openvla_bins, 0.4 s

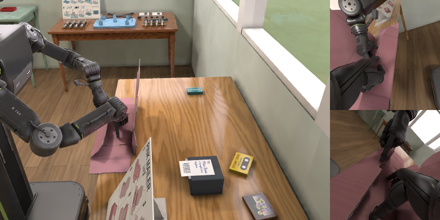R -209 90 1326, 2 85 53, -7 -53 85, 61, tips 13 -11 103, 13 90 104, 5 37 62, -9 34 55, -18 33 50. L -317 10 1395, -16 83 54, -68 -49 55, 0, tips 22 -70 73, 25 -120 82, 5 -34 54, -8 -32 49, -20 -31 46. Base. Camera 1567, -1 -85 -53

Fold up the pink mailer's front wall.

127 128 128 128 128 128 148 128 128 128 128 127 128 128 128 128 128 128 128 128 128 128 131 139 136 133 129 130 0 128 128 128 128 128 128 128 128 128 128 128 128 128 128 128 128 128 128
